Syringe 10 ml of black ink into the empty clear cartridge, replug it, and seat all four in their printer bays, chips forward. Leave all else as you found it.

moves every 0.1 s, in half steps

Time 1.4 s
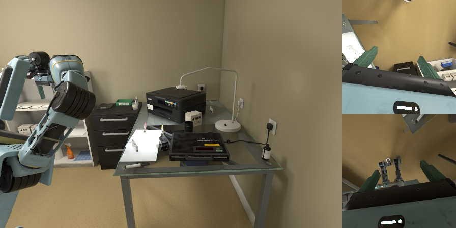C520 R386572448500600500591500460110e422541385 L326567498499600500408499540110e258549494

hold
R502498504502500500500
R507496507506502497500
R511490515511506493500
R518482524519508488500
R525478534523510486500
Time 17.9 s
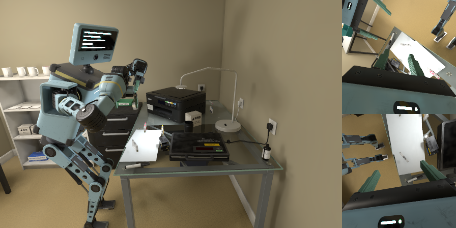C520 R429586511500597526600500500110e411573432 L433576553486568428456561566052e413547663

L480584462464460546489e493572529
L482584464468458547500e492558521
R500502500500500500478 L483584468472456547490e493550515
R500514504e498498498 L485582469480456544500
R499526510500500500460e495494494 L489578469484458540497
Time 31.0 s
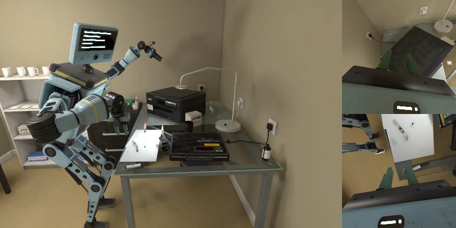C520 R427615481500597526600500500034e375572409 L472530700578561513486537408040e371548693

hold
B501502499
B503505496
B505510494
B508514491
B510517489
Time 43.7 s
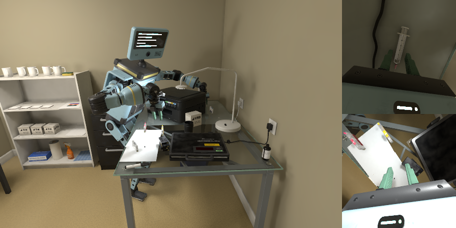C520 R473615535510597524593500463034e399572487 L586656741512598516599489493034e508575746

L501502536480502518496
L499506534483502514500
L499510528487502511500
L500510516493502507500
L501508508
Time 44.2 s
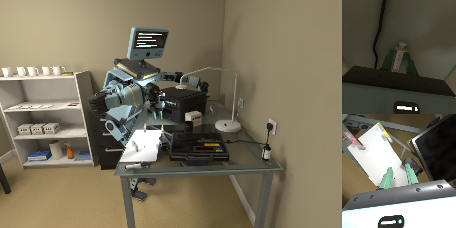C520 R473615535509597524593500463034e399572487 L586658748500600502600500492030e512579739

L500504504
hold
hold
L500500500500500500470
hold
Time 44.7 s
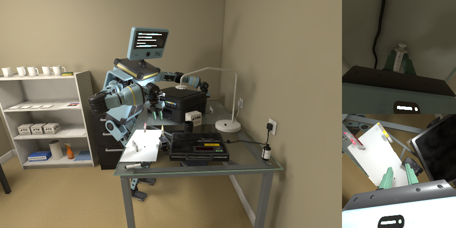C520 R473615535509597524593500463034e399572487 L586658749500600502600500492016e513579739

hold
hold
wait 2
L500490500
L500478500500502500500
L500452502494510501500
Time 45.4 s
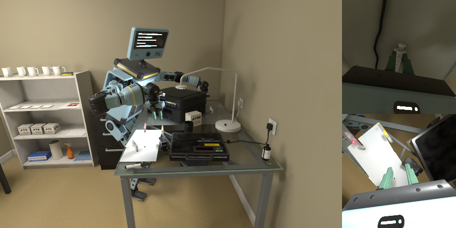C520 R473616535509597524593500463034e399572487 L586655748500600502600500490016e512578740

L500426500488522501500
L497400494482536502500
L495388486476550500500
L492382475470556499500
L486384463470558497500
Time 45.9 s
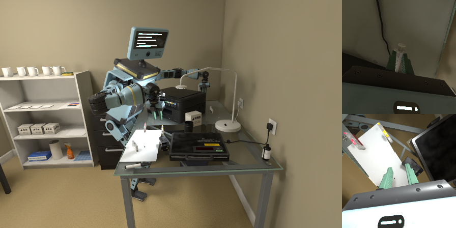C520 R473615535509597524593500463034e399572487 L585627745497598481588493452016e510569744

L481388450469558493500
L476392440469556489500e482464520
L473396430466556485500e480474518
L470400422466556483500e481484516
L470408415468554481500e481486516
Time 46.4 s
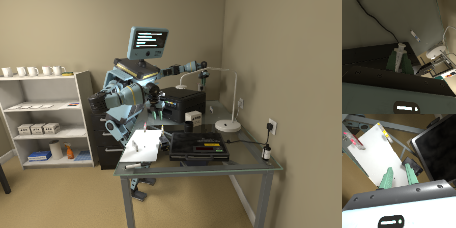C520 R473615535509597524593500463034e399572487 L577598727493590456549465420016e505562749

L467412409466552477500
L465416407465550475500
L465420405465548473500
L464424399465546469500
L464428395465544467500
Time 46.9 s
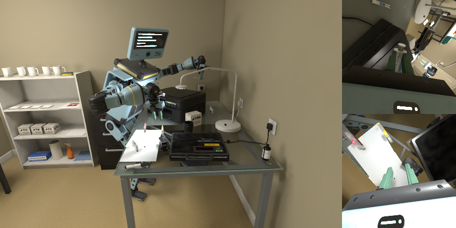C520 R473615535509597524593500463034e399573487 L567576702489575435499434425016e501561752

L462432393464542463500
L462436393462540461500
L461442391462536461500
L461444387462534459500e500500502
L461448385462532456500e502498498
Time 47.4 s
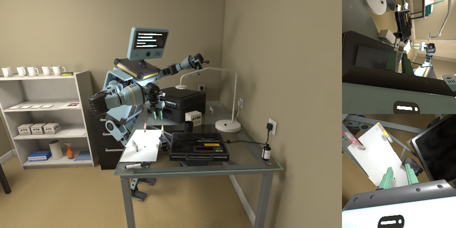C520 R473615535509597524593500463034e399572487 L555560673486554417451423459016e500561753

L461452385463530453500
L459460385463526453500
L459464383461524452500
L461470383461520450500
L458476381461518450500
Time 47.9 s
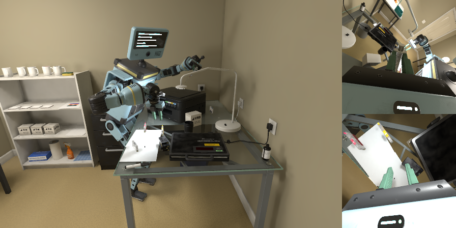C520 R473616535509597524593500463034e399572487 L543550643484529406415447498016e504563750

L458484381461514448500e533522469
L458492381461510448500e537526462
L461502389463508449500e542534452
L466510399467504453500
L477514426475502466500
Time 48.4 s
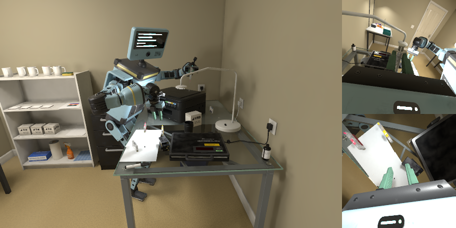C520 R473616535509597524593500463034e399573487 L532550614483504402402492516016e514571739

L483510453484500477500
L492506479493500489500
hold
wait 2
B500499500
B499498501
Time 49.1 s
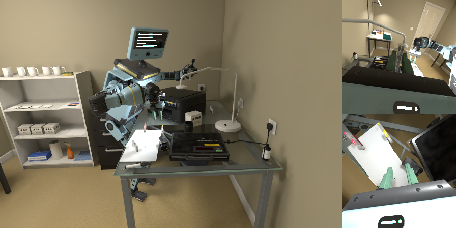C520 R473615535509597524593500463034e399572487 L531551610483500401401500517016e516575734

B498497502
B497495503
B497494503
B496492504
B495491505
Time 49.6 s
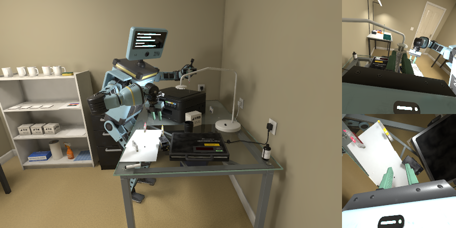C520 R471615533509597524593500464034e398572484 L529551609484500401401500516016e513575733

B495490506
B494488506
B493487507
B492485508
B492484508
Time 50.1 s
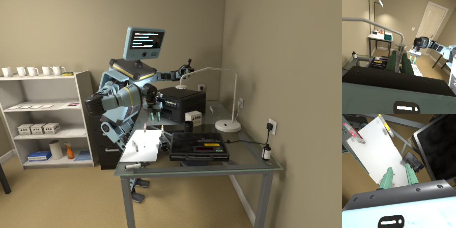C520 R468616530509597524594500466034e396572479 L524551607487500401401500513016e505575731

B492483509
B491482510
B490481511
B489479511
B489478512
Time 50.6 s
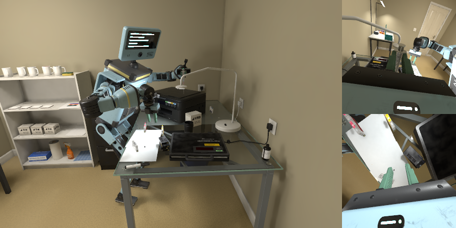C520 R464615524508597524595500470034e394572471 L517551604490500400400500510016e493575727

B488477513
B488475513
B487474513
B486473514
B486473515
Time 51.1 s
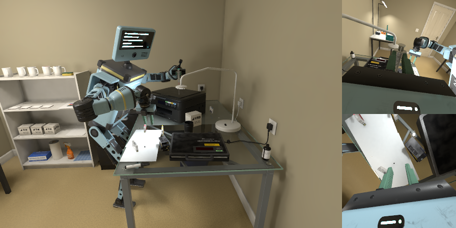C520 R459616516506597525597500475034e391572460 L507551599495500400400500505016e478575720

B486471516
B485470516
B484469517
B484468517
B484467518
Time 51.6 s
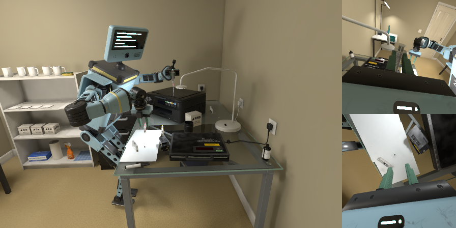C520 R453615507505597525598500481034e389572446 L496551592501500400400500499016e459575712

B483466518
B483466518
B482465519
B482464520
B481463520
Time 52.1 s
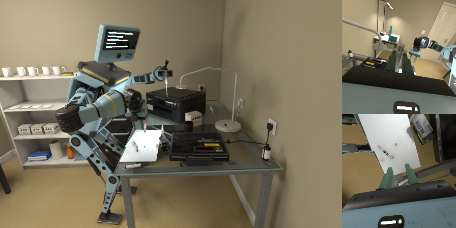C520 R447615496503597525599500488034e387572431 L484551584509500400400500491016e439575700

B481463520
B481462520
B481461521
B481461521
B480460521
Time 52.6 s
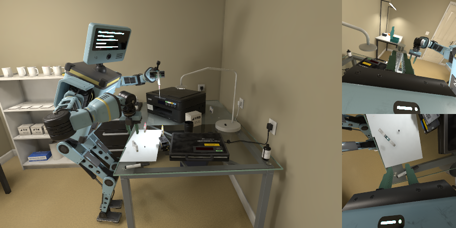C520 R441615483501597526600500495034e387572413 L471551573516500401401500484016e417575686

B480460521
B480459522
B480459522
B479458522
B479458522
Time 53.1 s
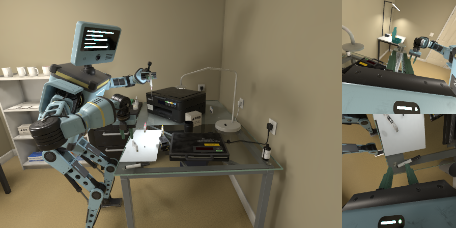C520 R436616468499597526600500503034e388572395 L459551561524500403403500476016e396575669

B479458523
B479458523
B479458523
B479457523
B479457523
